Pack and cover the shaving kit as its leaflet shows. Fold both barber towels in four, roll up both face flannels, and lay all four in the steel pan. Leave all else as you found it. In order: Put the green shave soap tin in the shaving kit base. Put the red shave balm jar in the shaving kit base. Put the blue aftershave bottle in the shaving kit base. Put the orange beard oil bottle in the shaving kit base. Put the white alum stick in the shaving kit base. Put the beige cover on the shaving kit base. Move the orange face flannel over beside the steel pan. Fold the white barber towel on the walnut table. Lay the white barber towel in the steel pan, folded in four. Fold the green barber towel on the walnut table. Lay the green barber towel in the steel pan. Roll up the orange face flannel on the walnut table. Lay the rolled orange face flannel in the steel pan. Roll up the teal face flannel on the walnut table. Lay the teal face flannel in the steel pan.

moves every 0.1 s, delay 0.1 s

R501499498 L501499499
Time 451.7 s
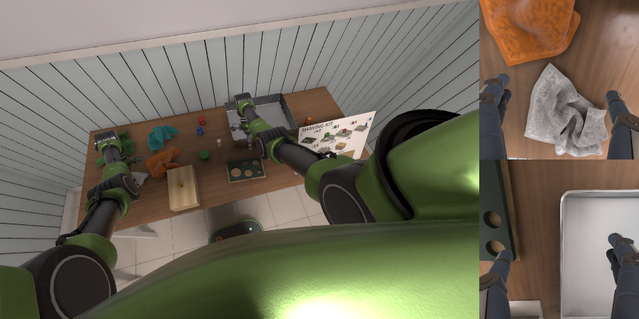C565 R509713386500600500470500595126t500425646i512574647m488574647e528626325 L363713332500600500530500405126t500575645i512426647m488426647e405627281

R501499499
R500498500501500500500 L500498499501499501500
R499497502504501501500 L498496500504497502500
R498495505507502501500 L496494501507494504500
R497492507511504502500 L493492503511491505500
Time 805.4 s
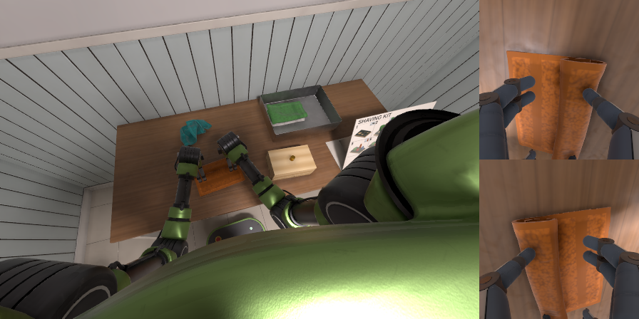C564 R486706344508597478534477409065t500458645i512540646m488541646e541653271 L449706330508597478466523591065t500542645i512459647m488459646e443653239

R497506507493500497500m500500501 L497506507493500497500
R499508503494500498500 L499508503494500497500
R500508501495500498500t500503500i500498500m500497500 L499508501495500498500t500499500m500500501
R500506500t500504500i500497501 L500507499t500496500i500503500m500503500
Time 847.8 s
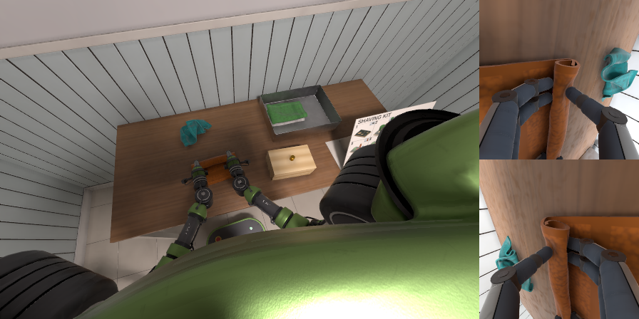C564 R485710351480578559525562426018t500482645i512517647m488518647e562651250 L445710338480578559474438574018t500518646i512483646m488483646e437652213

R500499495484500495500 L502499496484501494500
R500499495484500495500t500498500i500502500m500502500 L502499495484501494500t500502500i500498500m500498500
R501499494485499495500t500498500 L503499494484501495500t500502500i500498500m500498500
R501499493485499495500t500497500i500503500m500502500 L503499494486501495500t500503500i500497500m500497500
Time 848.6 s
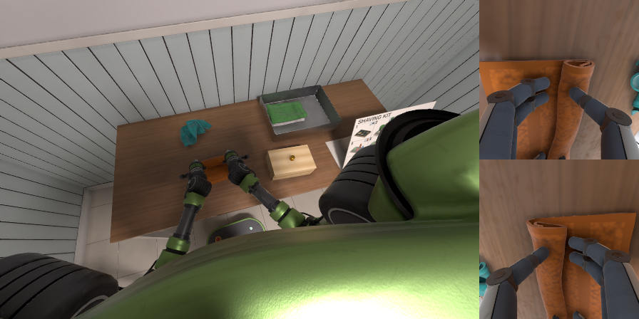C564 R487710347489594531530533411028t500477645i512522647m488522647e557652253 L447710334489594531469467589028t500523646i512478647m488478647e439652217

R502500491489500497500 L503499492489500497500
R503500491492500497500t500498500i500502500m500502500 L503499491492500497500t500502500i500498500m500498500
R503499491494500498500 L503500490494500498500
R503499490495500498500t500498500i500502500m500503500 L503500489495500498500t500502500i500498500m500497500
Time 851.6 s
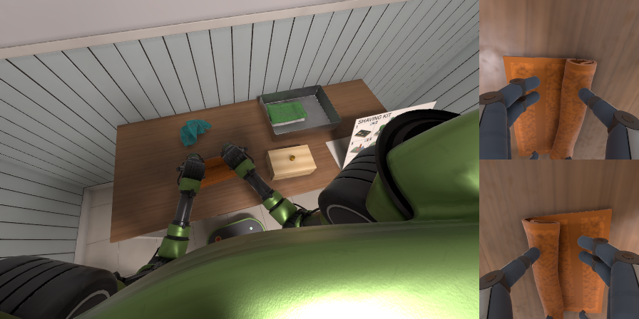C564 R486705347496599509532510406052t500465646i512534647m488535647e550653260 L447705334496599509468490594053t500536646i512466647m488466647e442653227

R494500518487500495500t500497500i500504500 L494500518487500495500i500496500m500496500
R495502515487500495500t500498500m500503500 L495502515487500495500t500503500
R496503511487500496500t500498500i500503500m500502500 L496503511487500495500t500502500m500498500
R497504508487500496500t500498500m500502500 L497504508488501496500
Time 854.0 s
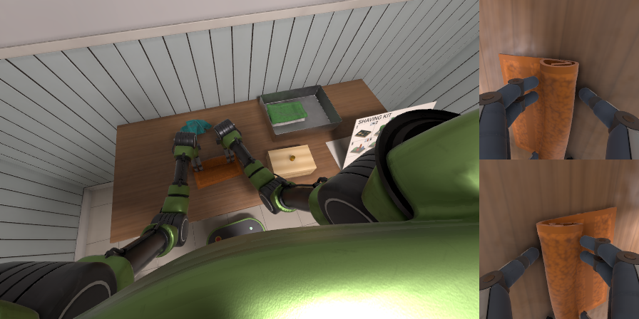C564 R484710356510594469529467410054t500464645i512536647m488536647e532649286 L444710343510595469471533590054t500535646i512465647m488465647e443649258

R500501498502500501500t500508498i500493499m500493499 L501501498502500500500t500493499i500507500m500507500
R500501498502500501500t500507498i500493499m500493499 L500500499502500501500t500493499i500507499m500507499
R501501498502500501500t500507499 L500501498502500501500t500493499
R501501498502500500500t500505500i500495500m500495500 L500501498502500501500t500494499i500506499m500506499
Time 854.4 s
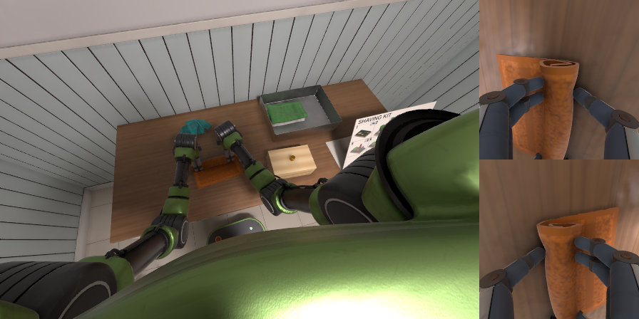C564 R484711356509595471529469409037t500474643i512528645m488528645e532649284 L444711343509595471471531591037t500527644i512473646m488473646e443649256

R501501498502500500500t500504500i500495500m500495500 L501501498502500501500t500495500i500505500m500505500
R500501498502500500500t500504500i500495500m500495500 L501501498502500500500t500496500
R500501498502500501500t500504500i500495500m500495500 L501501498502500500500t500496500i500504500m500504500
R500501498502500501500t500504500i500496500m500496500 L500501498502500500500t500496500i500504500m500504500
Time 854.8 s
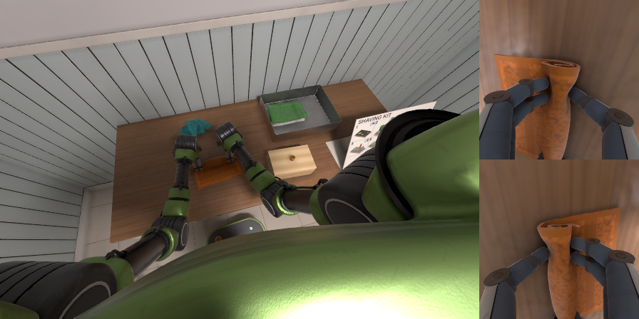C564 R484711355509596473529471409026t500479643i512522645m488522645e533650283 L444711342509596473471529591025t500520643i512478645m488479645e443650255

R501501498502500501500t500504500i500496500m500496500 L500501498502500501500t500496499i500505499m500504499
R501501498502500501500t500504500i500496500m500496500 L500500498502500501500t500496499m500504499
R501501498t500504499m500495499 L501500498i500504499m500504499
Rt500504499i500497499 Lt500497500
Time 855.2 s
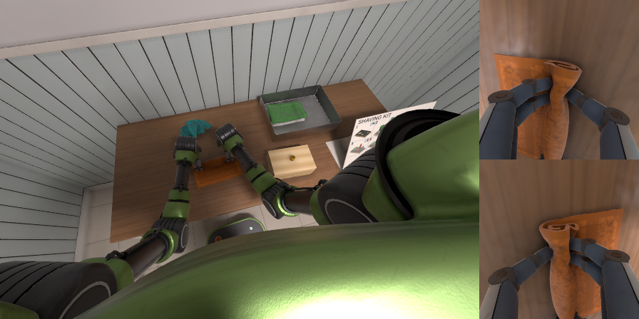C564 R484712355508596475530474408016t500484643i512517645m488518645e534650282 L444712342508596475470526592016t500516643i512483645m488482645e443650253

Rt500502500i500498500m500497500 Li500503500m500503500
Rt500499501i500500501m500500501
Rt500498501i500501501m500501501 Lt500500501i500501501m500501501
Rt500498501 Lt500501501
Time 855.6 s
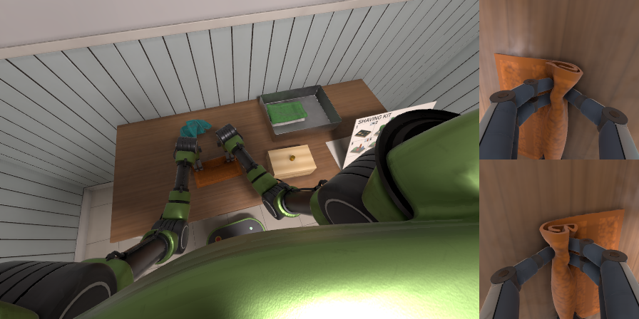C564 R484712355508597475530474408013t500485644i512515645m488516645e534650282 L444712342508597475470526592014t500514643i512484645m488484645e443650253

Rm500501501 Li500500501m500500501
R500499499501500500500t500499501i500501501 L500500499501500500500t500501500
R501498498505500501500t500499501i500502501m500501501 L500498499505500501500t500502500m500499500
R501496498509500503500t500498501m500501501 L500496498509500503500t500503501i500499500m500499500
R501495497512500504500m500502501 L501494497512500504500t500503501
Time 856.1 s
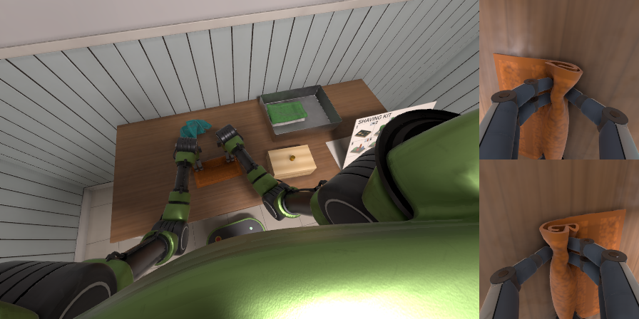C564 R484712355507598479530478407017t500482645i512517646m488517646e535651279 L444712342507598479470522593017t500517644i512483646m488483646e443651251

R501494496513500504500m500501500 L501494497513500505500t500502501
R501494495514500505500m500501500 L502494496514500505500
R502495494515500505500 L502495494515500505500m500499500
R502495493516500505500 L502495493516500505500t500497499i500502500m500502500
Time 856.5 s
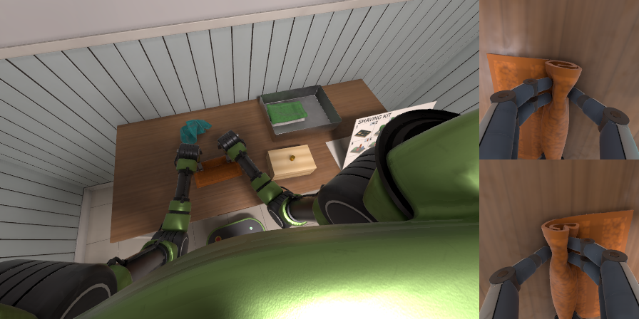C564 R484710355502600493531493405019t500481645i512517646m488518646e540653272 L444710342502600493469507595020t500519645i512482646m488483646e443652242

R502495492516500505500 L502495492516500505500t500493498i500505499m500504499
R502495492516500505500 L502495492516500505500t500492497i500506498m500506498
R503496492517500506500 L503496491517500505500
R504497490518500506500 L504497490518500506500t500497499i500503499m500503499
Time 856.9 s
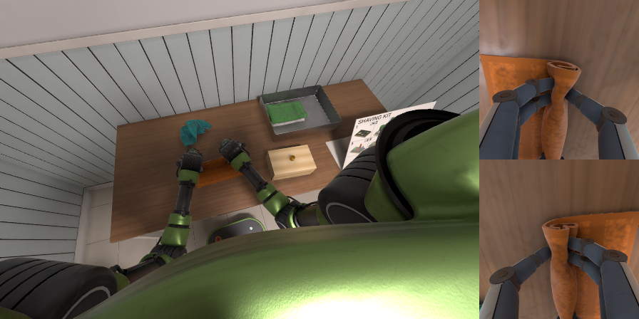C564 R485709353497599511530511405019t500481645i512517646m488518646e547653263 L445709340496599511469489595011t500514643i512486645m488486645e442653231

R504498489519500506500 L504498489519500506500t500500501i500501500m500501500
R504498487519500506500 L504498487519500506500t500501501i500500501m500500501
R504498487520500506500 L504498487520500506500t500501501i500499501m500499501
R504498487520500507500 L504498486520500506500
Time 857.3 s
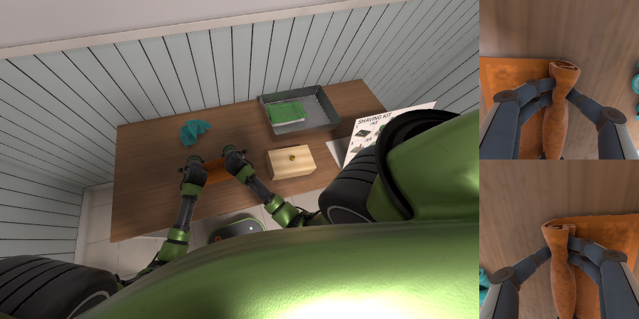C564 R486708350491595531528532410019t500481645i512517646m488518646e555653255 L445708337490595531470468590013t500515645i512486646m488485646e440653220

R504498487520500507500 L505498487520501507500
R504499486520499507500 L505498487520501507500
R504499486519499506500 L505499487519501506500
R503500487516499505500 L505500487516501505500
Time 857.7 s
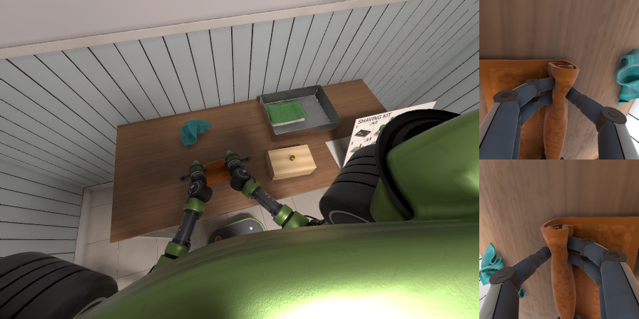C564 R487708347485585550526552419019t500481645i512518646m488518646e563651249 L446707334483585550474448581014t500516645i512485646m488485646e436651211

R502501488512499504500 L505502488512501504500
R503503488509499503500 L504503489509500503500
R503504489507500503500 L503504490508500502500t500501500
R503504489507500502500 L503504490507500502500
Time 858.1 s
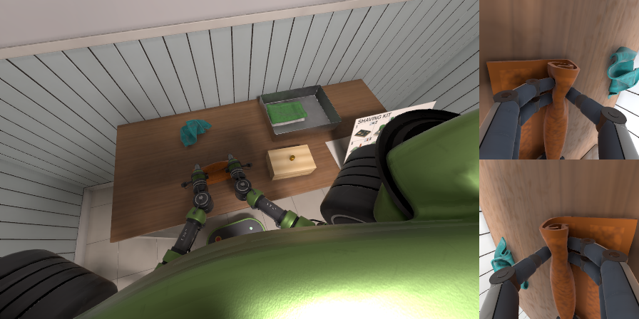C564 R488708344481578559524562426019t500481645i512518646m488518646e568650247 L448708331481578559476438574014t500516645i512485646m488485646e433650207

R503504490506500502500 L503504490506500502500
R502503492 L503502492504500501500
Lt500499500
R501500498501500501500
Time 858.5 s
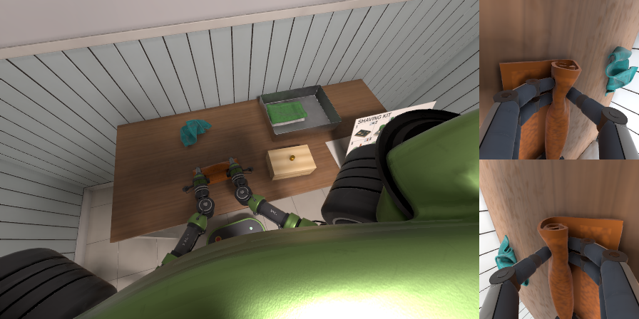C564 R489709341480575563523567429019t500481645i512518646m488518646e570649247 L448709328480575563477433571015t500517645i512485646m488485646e432650206

hold
hold
hold
R501500498497500499500t500499500i500501500m500501500 L501500498497500499500i500499500
R502499496493500497500t500498500i500502500m500502500 L501500496493500498500t500501500i500498500m500498500
